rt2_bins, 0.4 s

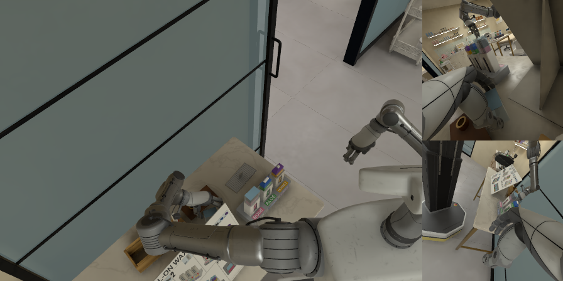R 525 -209 211, 2 -3 -100, -36 93 -4, 57, tips 13 14 134, 26 87 136, 7 87 135, -11 43 71. L 433 411 48, -18 -25 -95, -22 95 -21, 73, tips 11 -6 134, 26 -95 135, 7 -95 135, -11 -43 71. Base. Camera -165 361 1438, 57 1 -82, -10 -99 -8

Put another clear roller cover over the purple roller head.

0 128 128 128 128 128 128 116 128 128 128 128 128 128 128 128 128 128 128 128 128 128 128 128 128 128 113 129 124 128 128 133 128 128 133 128 128 128 128 128 128 128
